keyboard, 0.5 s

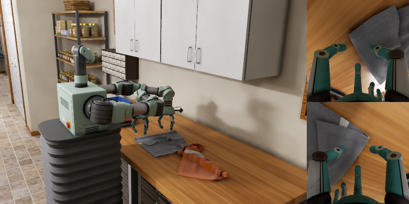R -69 707 1770, 3 100 -6, -45 7 89, 67, tips 0 -42 147, 36 21 147, -36 21 147. L 105 710 1854, 3 100 -7, 43 -7 -90, 66, tips 0 41 146, 35 -20 147, -36 -21 146. Base. Camera 765, 0 28 96, 100 -1 0

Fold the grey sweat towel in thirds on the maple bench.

R> a1 f31 s3 q1 x1 L> f29 s2 i1 e2
